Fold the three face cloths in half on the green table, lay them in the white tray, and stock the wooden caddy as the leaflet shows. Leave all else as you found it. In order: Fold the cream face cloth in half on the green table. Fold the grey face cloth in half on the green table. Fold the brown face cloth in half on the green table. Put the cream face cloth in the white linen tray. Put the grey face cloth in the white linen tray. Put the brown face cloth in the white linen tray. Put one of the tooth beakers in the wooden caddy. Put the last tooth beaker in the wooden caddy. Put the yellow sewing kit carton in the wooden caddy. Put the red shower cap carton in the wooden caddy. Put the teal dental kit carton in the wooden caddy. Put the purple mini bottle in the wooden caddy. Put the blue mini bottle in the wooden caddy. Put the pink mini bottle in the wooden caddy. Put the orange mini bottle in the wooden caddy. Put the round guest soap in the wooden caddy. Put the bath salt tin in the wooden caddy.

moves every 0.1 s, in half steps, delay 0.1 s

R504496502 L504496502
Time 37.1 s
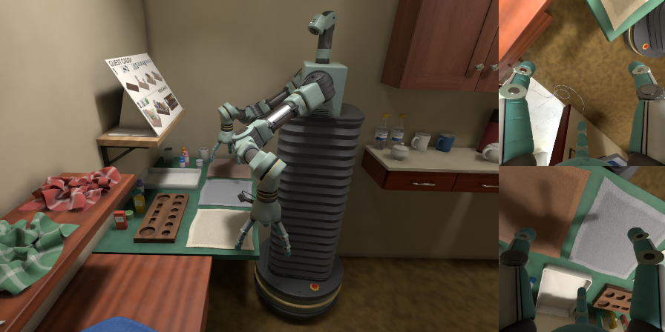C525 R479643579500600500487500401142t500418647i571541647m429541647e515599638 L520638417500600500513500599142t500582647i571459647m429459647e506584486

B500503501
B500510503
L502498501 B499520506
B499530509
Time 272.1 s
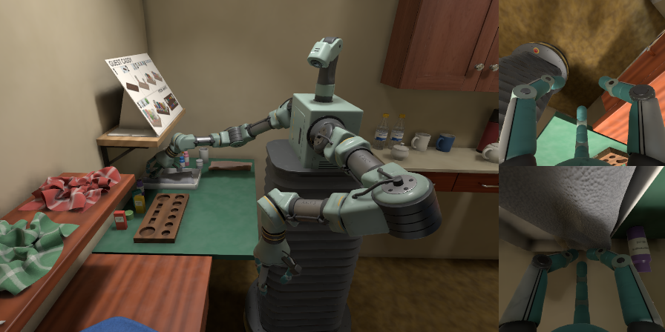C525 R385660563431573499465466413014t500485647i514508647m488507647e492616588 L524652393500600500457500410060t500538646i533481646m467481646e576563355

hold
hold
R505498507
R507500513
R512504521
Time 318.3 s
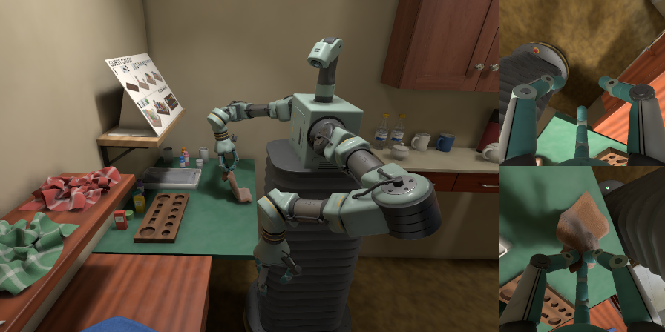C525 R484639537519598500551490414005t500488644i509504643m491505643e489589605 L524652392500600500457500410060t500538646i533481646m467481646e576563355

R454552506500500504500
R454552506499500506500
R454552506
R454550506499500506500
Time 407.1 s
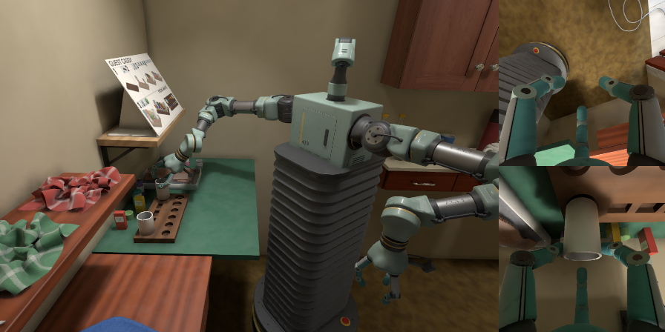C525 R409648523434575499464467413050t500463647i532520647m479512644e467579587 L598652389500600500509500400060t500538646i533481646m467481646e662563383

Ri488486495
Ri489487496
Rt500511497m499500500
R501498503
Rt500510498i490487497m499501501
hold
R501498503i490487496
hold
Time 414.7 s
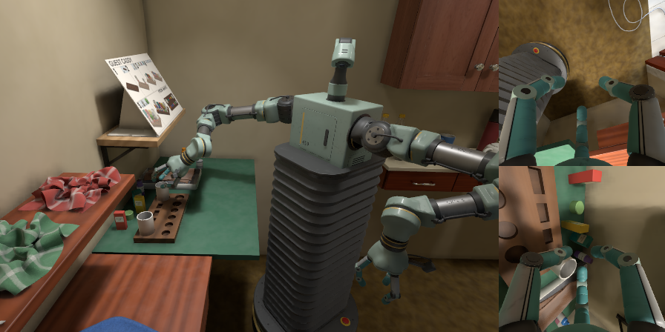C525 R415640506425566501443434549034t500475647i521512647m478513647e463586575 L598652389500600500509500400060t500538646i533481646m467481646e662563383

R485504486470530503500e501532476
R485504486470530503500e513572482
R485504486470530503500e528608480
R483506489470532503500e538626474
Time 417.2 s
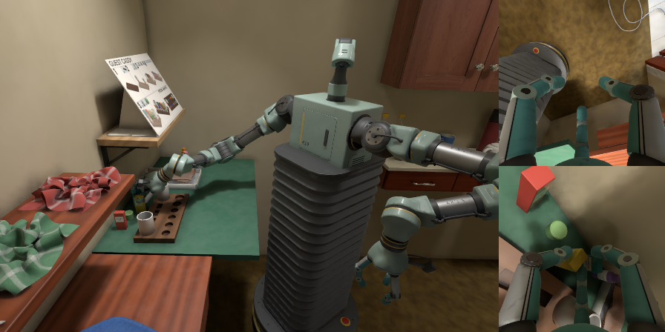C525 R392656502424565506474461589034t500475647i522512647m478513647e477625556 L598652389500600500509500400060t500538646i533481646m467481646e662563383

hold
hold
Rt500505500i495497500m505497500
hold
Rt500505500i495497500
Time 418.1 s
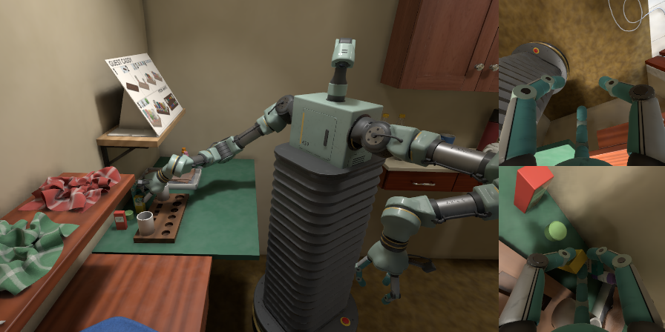C525 R391657502424565506474462589021t500480647i514508646m484510647e477625556 L598652389500600500509500400060t500538646i533481646m467481646e662563383

Rt500505498i495497497m506495497
Ri497498499
Rm503495499
hold
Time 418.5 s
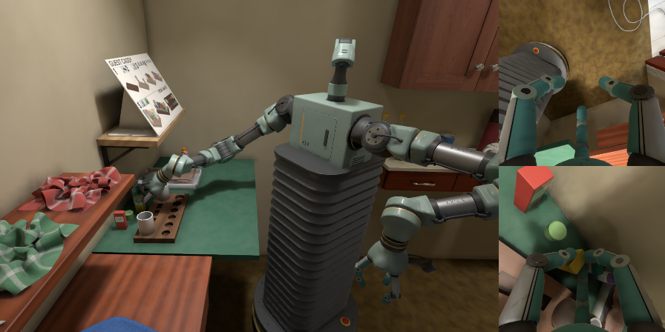C525 R391657502424565506474462589016t500481646i510505644m486510646e477625556 L598652389500600500509500400060t500538646i533481646m467481646e662563383

hold
R502488501
R502478501
R504462502
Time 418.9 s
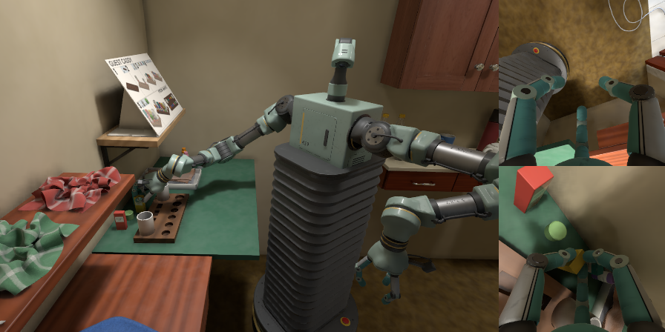C525 R391656502424565506474462589015t500481646i509505644m485510647e477625556 L598652389500600500509500400060t500538646i533481646m467481646e662563383

R507454504500496500500m504494497
R514460503500486500500
R520474505500476500500
R523490507500468500500
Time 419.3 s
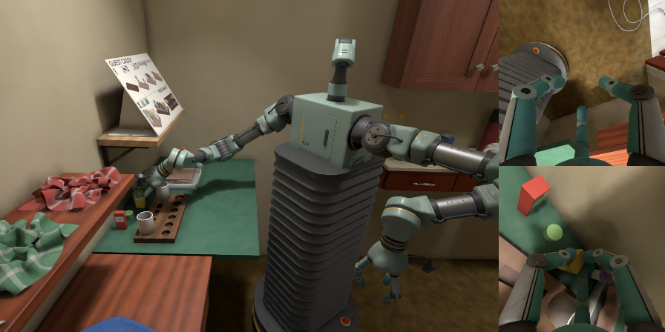C525 R393649502424565501469461587015t500481646i509505644m486510646e476624559 L598652389500600500509500400060t500538646i533481646m467481646e662563383

R523496507498464499500e503482571
R526498506498460499500e502476572
R526498506500460500500m503494498e503474571
R526498506500460500500e505474565
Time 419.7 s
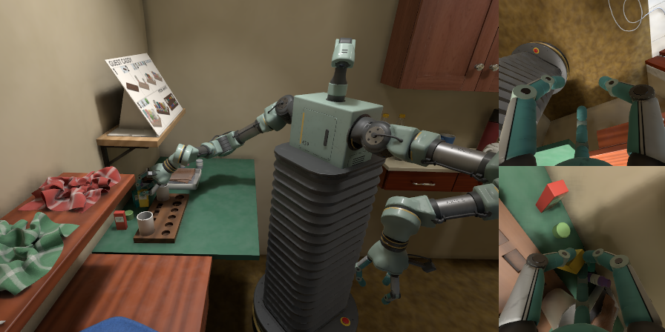C525 R397649503426565485450462578015t500481646i509505644m486510646e477621572 L598652389500600500509500400060t500538646i533481646m467481646e662563383

R526496506500460500500e505472561
R524496505498460499500e506470559
R524496505499460502500e503468555
R521500506500460500500
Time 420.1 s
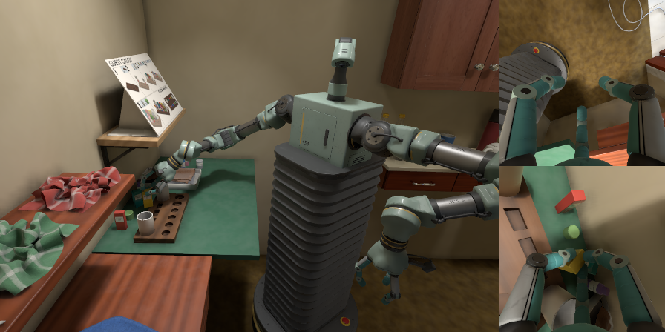C525 R401649503430565470436462566015t500481646i509505644m485509646e478617580 L598652389500600500509500400060t500538646i533481646m467481646e662563383

R519500507500460500500
R516498508500460500500
R516498508498460499500
R514498507498460499500
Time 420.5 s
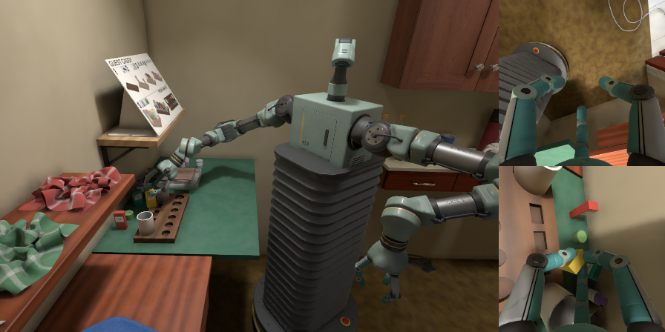C525 R404649503439565454422461549015t500481646i509505644m485509646e478611588 L598652389500600500509500400060t500538646i533481646m467481646e662563383

R514498507500460500500
R514496507500460500500
R513498509500462500500
R513498509500462500500
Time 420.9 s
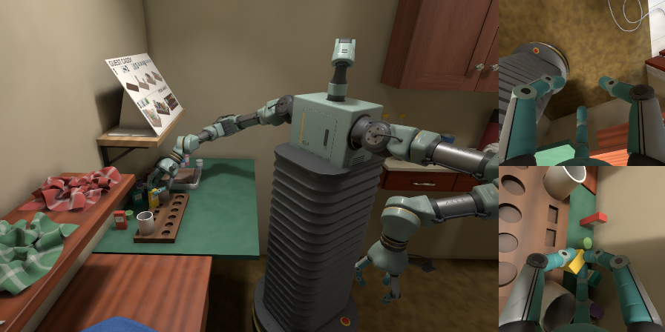C525 R407650504453565440412462528015t500481646i509505644m485509646e478604594 L598652389500600500509500400060t500538646i533481646m467481646e662563383

R512498508499460502500
R514498507500460500500
R513496506500460500500
R513498506500460500500
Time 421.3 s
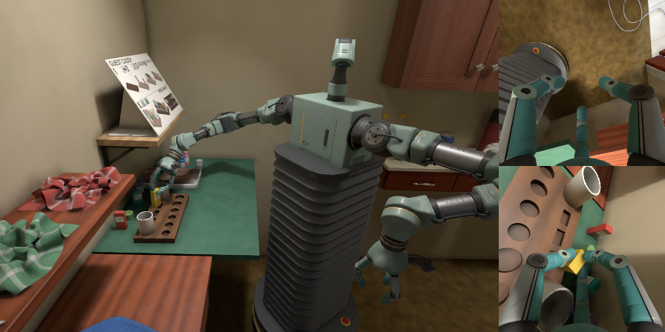C525 R409650505466565432408462510015t500481646i509505644m485509646e478601595 L598652389500600500509500400060t500538646i533481646m467481646e662563383

R509498504499458502500
R506498505499458502500
R504496504500460500500
R503496504500460500500
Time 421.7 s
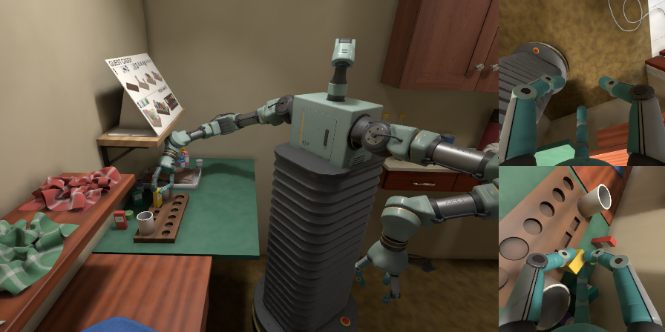C525 R411650505482565426409461488015t500481646i509505644m485509646e477603593 L598652389500600500509500400060t500538646i533481646m467481646e662563383

R503496504500462500500
R503498504500466500500
R503498504500474500500
R503496504500484500500
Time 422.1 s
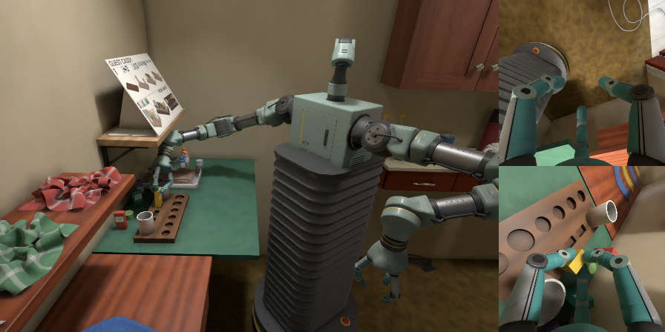C525 R411650506500565424414462467015t500481646i509505644m485509646e473604585 L598652389500600500509500400060t500538646i533481646m467481646e662563383

R504498502
hold
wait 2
R499498502502504496500
R499496502501506494500
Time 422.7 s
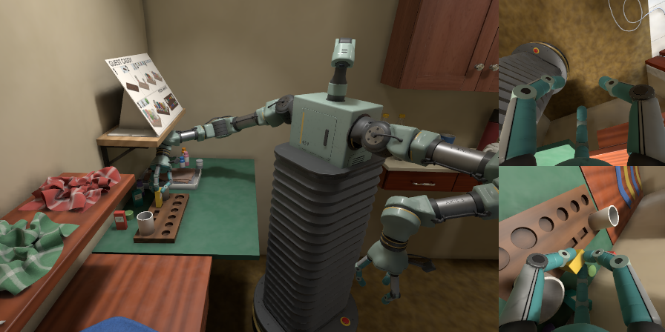C525 R412650506503565424415462464015t500481646i509505644m485509646e472604583 L598652389500600500509500400060t500538646i533481646m467481646e662563383

R499496502501506494500
hold
R502500501
R502504501
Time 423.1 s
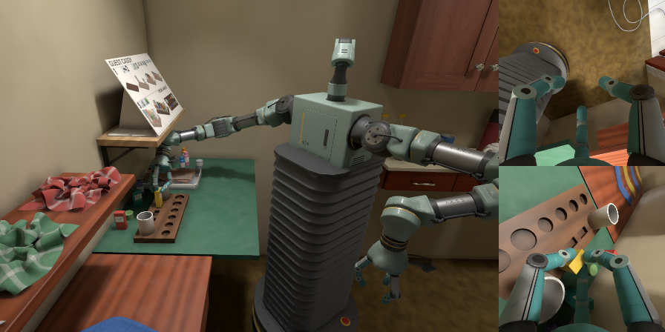C525 R411650506503565424413465467015t500481646i509505644m485509646e472604583 L598652389500600500509500400060t500538646i533481646m467481646e662563383

R502506501
R502506501
R502504501
R502504501
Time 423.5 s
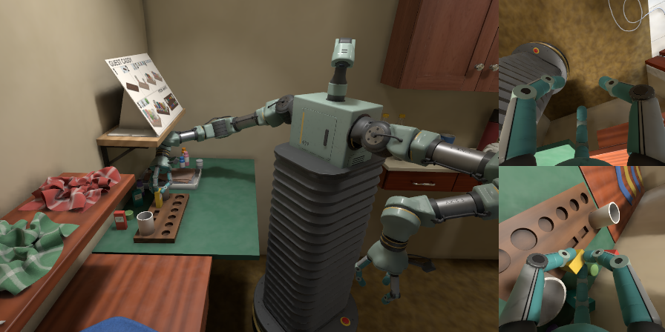C525 R411651506503565424413465467015t500481646i509505644m485509646e472605583 L598652389500600500509500400060t500538646i533481646m467481646e662563383

R502506501
R502506501
R504506502
R504504502
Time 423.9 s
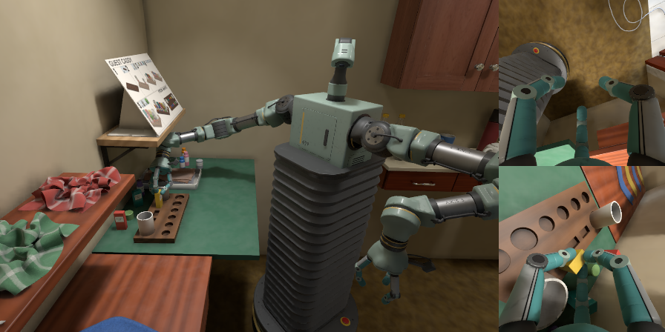C525 R411652506503565424413465467015t500481646i509505644m485509646e472605582 L598652389500600500509500400060t500538646i533481646m467481646e662563383

R502504501
R502504501
R502506501
R502506501
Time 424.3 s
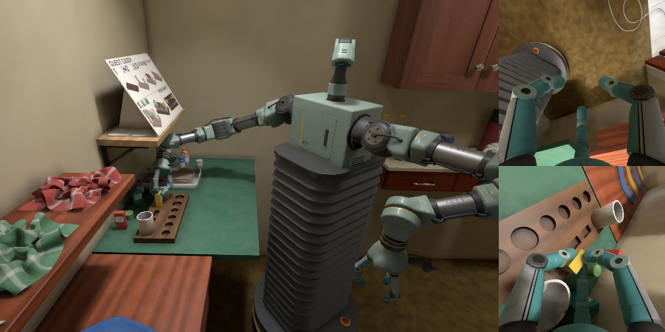C525 R411654506503565424413465467015t500481646i509505644m485509646e472606582 L598652389500600500509500400060t500538646i533481646m467481646e662563383

R502506501
hold
R502496501
hold
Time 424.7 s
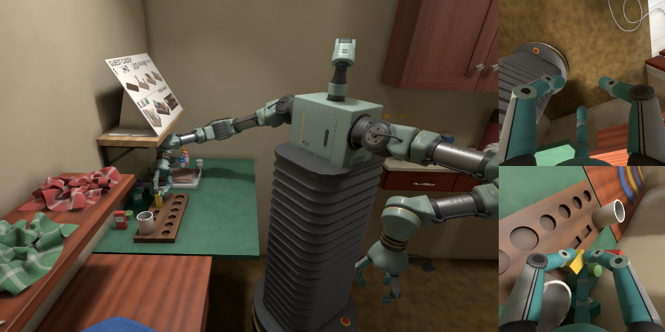C525 R411654506502565424413464467015t500482646i509505644m486510646e472606581 L598652389500600500509500400060t500538646i533481646m467481646e662563383

hold
hold
hold
hold
